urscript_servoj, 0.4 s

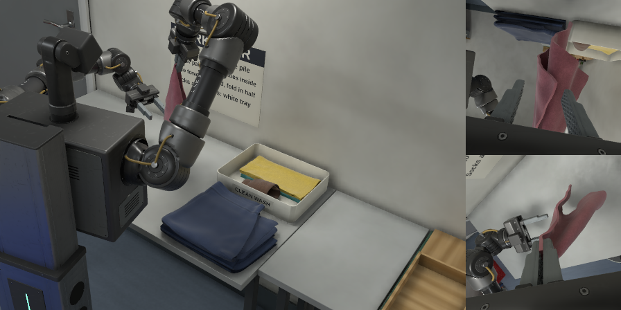R joints 141 14 -120 90 -48 40 34, 561 -57 1141, 21 30 -93, -53 -76 -37, 3. L joints 86 16 -87 53 -69 69 21, 568 28 950, -46 -85 -26, 88 -48 0, 52. Torso joints 624. Base. Camera -896 -768 1847, 80 28 -54, 36 -93 5
servoj([2.4638, 0.2395, -2.0911, 1.5702, -0.8450, 0.7032, 0.5873]) # right
rq_move(249) # right
servoj([1.4930, 0.2847, -1.5102, 0.9183, -1.2005, 1.2047, 0.3648]) # left
rq_move(134) # left
set_torso([0.624])
set_base([0.000, 0.000, 0.0000])

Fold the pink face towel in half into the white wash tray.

servoj([2.4642, 0.2395, -2.0914, 1.5703, -0.8445, 0.7036, 0.5850]) # right
rq_move(254) # right
servoj([1.5092, 0.2596, -1.5565, 0.8772, -1.1784, 1.2453, 0.3631]) # left
set_base([0.000, 0.000, 0.0001])
